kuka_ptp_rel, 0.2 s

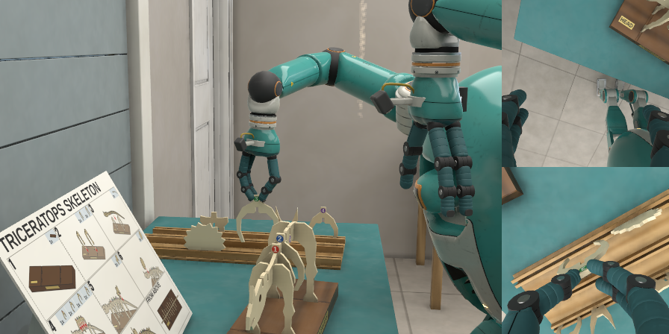R joints 103 101 -75 126 -82 81 -84, 417 -333 159, 6 -2 -100, 68 -73 6, 10, tips 0 -13 146, 12 10 148, -12 19 147. L joints 106 107 -45 134 -54 102 -30, 312 297 299, -1 -1 -100, 0 -100 1, 126, tips 0 75 145, 12 -74 147, -12 -74 147. Torso joints 392. Base. Camera 689 1082 485, -18 -97 -18, -98 18 0

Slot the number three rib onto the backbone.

R: PTP_REL {A1 5.50, A2 -1.59, A3 1.73, A4 -0.86, A5 4.19, A6 5.50, A7 2.15}
R: GRIP(0.0)
L: PTP_REL {A1 -0.16, A2 -0.01, A3 -0.14, A4 0.03, A5 -0.14, A6 -0.15, A7 -0.07}
